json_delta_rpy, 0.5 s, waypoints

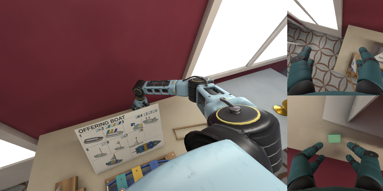R 484 -289 82, -1 0 -100, -3 100 0, 57, tips 19 -37 131, 19 37 131, -19 37 131, -19 -37 131. L 401 449 496, 44 13 -89, 3 -99 -13, 112, tips 19 66 131, 19 -66 131, -19 -66 131, -19 66 131. Base. Camera 116 -45 756, 52 -38 -76, -59 -81 0

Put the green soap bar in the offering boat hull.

{"right": {"position": {"x": 0.1, "y": -0.5, "z": -53.4}, "rotation": {"roll": -0.1, "pitch": -0.3, "yaw": 1.5}, "thumb": {"thumb_x": 0.0, "thumb_y": -0.2, "thumb_z": 0.0}, "index": {"index_x": 0.0, "index_y": 0.8, "index_z": -0.1}, "middle": {"middle_x": 0.0, "middle_y": -0.2, "middle_z": -0.3}, "ring": {"ring_x": 0.0, "ring_y": -0.3, "ring_z": 0.0}}, "left": {"position": {"x": 0.2, "y": -0.1, "z": -0.1}}}
